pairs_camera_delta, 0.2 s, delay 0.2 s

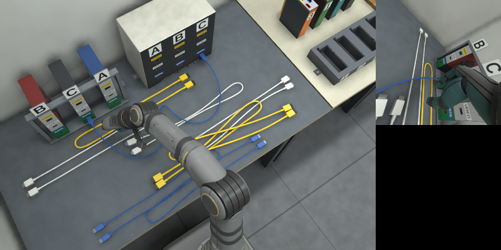R -227 12 1115, -4 19 98, -100 -6 -3, 17, tips 13 19 104, 13 60 106, 5 36 62. Base. Camera 1127, 0 -38 -92

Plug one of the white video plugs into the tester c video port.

position x=+24 y=-2 z=+1 rotation rx=-13.1 ry=+4.4 rz=+15.3 grip=+1 thumb thumb_x=+0 thumb_y=+0 thumb_z=+0 index index_x=+0 index_y=+0 index_z=+0 middle middle_x=+0 middle_y=+0 middle_z=+0 | base forward=+0 left=+0 turn_left=+0.0
